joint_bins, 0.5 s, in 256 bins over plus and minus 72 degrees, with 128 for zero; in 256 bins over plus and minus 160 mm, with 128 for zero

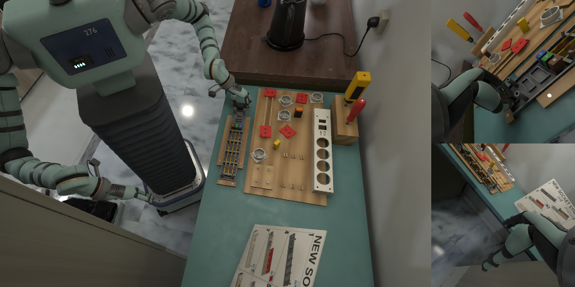R joints 34 28 -38 101 75 -82 12, 438 -50 109, 0 0 -100, 47 88 0, 81, tips 13 -10 103, 18 89 104, 3 90 105. L joints -41 38 1 132 20 -85 102, 187 437 32, 4 0 -100, -55 -83 -2, 19, tips 12 -23 104, 18 -55 105, 3 -55 105. Torso joints 370. Base. Camera 769 163 819, -50 12 -86, 38 92 -9

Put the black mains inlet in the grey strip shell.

128 128 128 128 128 128 128 255 128 128 128 128 128 128 128 128 128 128 128 128 128 127 129 128 89 127 146 133 128 114 132 128 120 130 128 128 128 128
